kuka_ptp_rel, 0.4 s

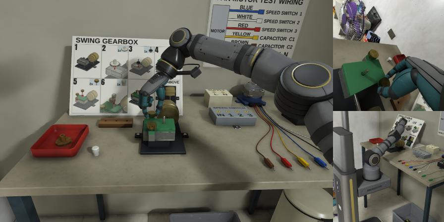R joints 0 59 69 48 -19 85 -73, 465 320 938, 0 0 -100, -48 88 0, 12, tips 13 21 105, 13 54 106, 6 37 62. Torso joints 428. Base. Camera -33 319 1179, 90 -8 -42, -7 -100 4

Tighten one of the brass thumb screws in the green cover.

PTP_REL {A1 3.48, A2 -2.47, A3 0.02, A4 6.16, A5 0.89, A6 -5.77, A7 4.95}
GRIP(0.0)
SET_thumb({thumb_x 2.6, thumb_y 18.9, thumb_z -9.0})
SET_index({index_x 3.8, index_y -17.0, index_z -9.8})
SET_middle({middle_x 0.0, middle_y 0.1, middle_z -2.8})
